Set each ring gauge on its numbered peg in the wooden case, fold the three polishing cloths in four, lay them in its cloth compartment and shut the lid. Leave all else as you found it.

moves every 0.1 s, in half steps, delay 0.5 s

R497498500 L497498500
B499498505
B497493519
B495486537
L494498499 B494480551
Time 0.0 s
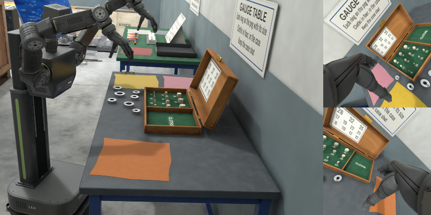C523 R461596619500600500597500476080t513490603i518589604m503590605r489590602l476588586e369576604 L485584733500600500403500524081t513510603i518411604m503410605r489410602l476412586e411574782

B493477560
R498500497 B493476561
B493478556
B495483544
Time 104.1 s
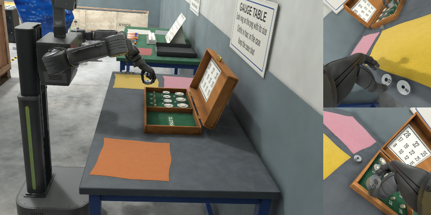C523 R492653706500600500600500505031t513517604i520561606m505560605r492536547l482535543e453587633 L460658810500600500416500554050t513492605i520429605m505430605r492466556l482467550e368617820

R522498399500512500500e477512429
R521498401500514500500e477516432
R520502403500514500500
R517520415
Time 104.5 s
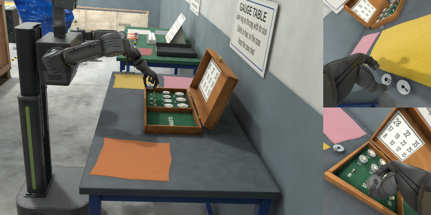C523 R496653689500600500600500498031t513517604i520561606m505560605r492536547l482535543e450584620 L460658811500600500416500554050t513492605i520429605m505430605r492466556l482467550e368617820

R514540430
R508546455
R503538475
R500522490t503525493m499489497
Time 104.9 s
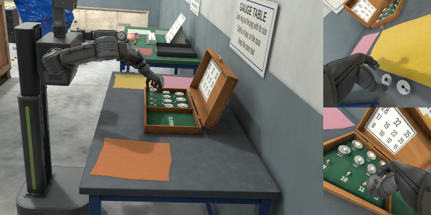C523 R500653671500600500600500491031t513517604i520561606m505560605r492536547l482535543e446586607 L460658810500600500416500554050t513492605i520429605m505430605r492466556l482467550e368617820

hold
hold
hold
hold
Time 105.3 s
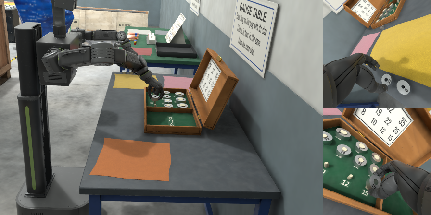C523 R503658659500600501599500487031t513517604i520561606m505560605r492536547l482535543e443590599 L460658810500600500416500554050t513492605i520429605m505430605r492466556l482467550e368617820

R500500497
hold
R500502497
R500504497
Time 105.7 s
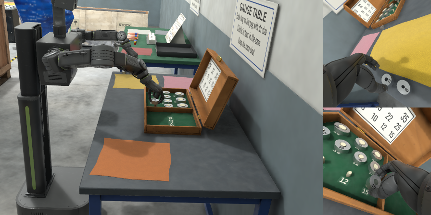C523 R503662658500600500599500487031t513517605i520561606m505560605r492536547l482535543e443592598 L460658811500600500416500554050t513492605i520429605m505430605r492466556l482467550e368617820

R500506497
R499508498
R499510498
R499510498
R499510498500502500500
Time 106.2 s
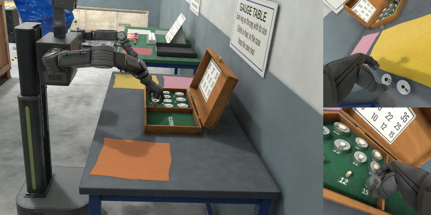C523 R503662658500600500599500487031t513517605i520561606m505560605r492536547l482535543e443592598 L460658810500600500416500554050t513492605i520429605m505430605r492466556l482467550e368617820

R498510497
R498512497
R499512498
R499510498
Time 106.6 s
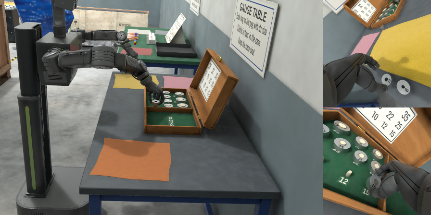C523 R504664658500600500599500487031t513517605i520561606m505560605r492536547l482535543e444593599 L460658810500600500416500554050t513492605i520429605m505430605r492466556l482467550e368617820

R499510498
R498508497
R498506497
Rt501525492
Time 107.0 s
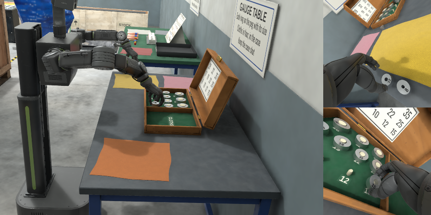C523 R504666658500600500599500486031t513517605i520561606m505560605r492536547l482535543e444594599 L460658811500600500416500554050t513492605i520429605m505430605r492466556l482467550e368617820

hold
hold
R499500498t500513497i499493498m500495498
Rt500499500i500499500m500499500
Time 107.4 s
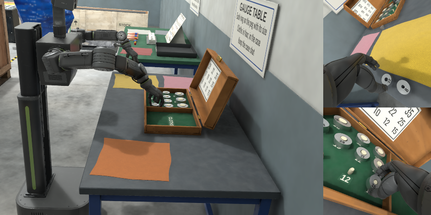C523 R504668658500600500599500486031t513517605i520561606m505560605r492536547l482535543e445595599 L460658810500600500416500554050t513492605i520429605m505430605r492466556l482467550e368617820

Ri500501500m500501500
Rt500499500i500502500m500502500
Rt500499500i500502500m500502500
Rt500498500i500503500m500503500
Rt500497500i500503500m500504500r500500501l500500501
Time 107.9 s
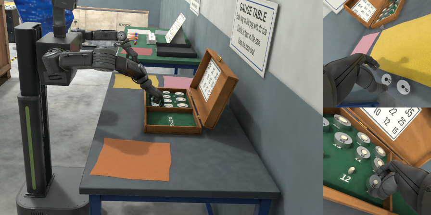C523 R504668658500600500599500486032t513516604i520561605m505560605r492536547l482535543e445595599 L460658811500600500416500554050t513492605i520429605m505430605r492466556l482467550e368617820

Rt500498500r500498505l500498505
Rt499500500i500501500l500499504
Rr500499503l500499502
Rm501500500r500500502l501499502
Rl501499502
Rr500500502
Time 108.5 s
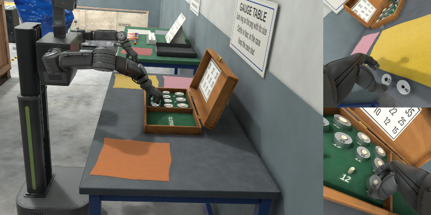C523 R504668658500600500599500486039t513513605i520565606m505564606r492536547l482535543e445595599 L460658810500600500416500554050t513492605i520429605m505430605r492466556l482467550e368617820

Rl500500501
Rr500500502l500500501
Rl500500501
R498492497
R498480497
R498458497
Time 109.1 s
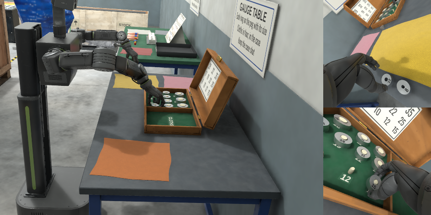C523 R504668658500600500599500486041t512513605i520566606m506566606r492534554l482533549e445595599 L460658810500600500416500554050t513492605i520429605m505430605r492466556l482467550e368617820

R496434495
R487424480500498500500
R472426458500494500500
R459440435500490500500e438474434
R450452420500488500500e426488423
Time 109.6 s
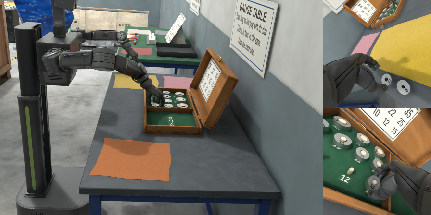C523 R504666657500600500599500486041t512513605i520566606m506566606r492534555l482533550e444595599 L460658810500600500416500554050t513492605i520429605m505430605r492466556l482467550e368617820

R446462413498488501500
R445466411498490501500
R446468413500490503500
R446468413501488502500
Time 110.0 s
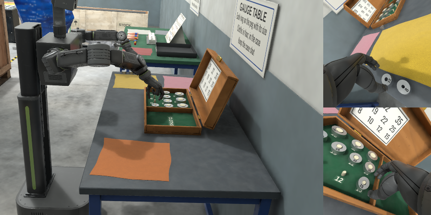C523 R501654653500600500599500488041t512513605i520566606m506566606r492534555l482533550e440590595 L460659811500600500416500554050t513492605i520429605m505430605r492466556l482467550e368617820

R446468413500488500500
R446468415500488500500
R453472428498490501500
R467480445
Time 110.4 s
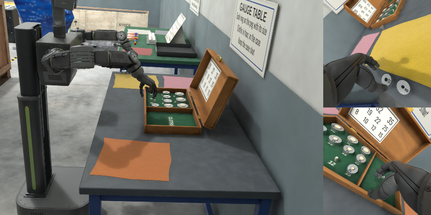C523 R492647638501600500600499495041t512513605i520566606m506566606r492534555l482533550e426589581 L460658810500600500416500554050t513492605i520429605m505430605r492466556l482467550e368617820

R478488466
R489494483
hold
hold
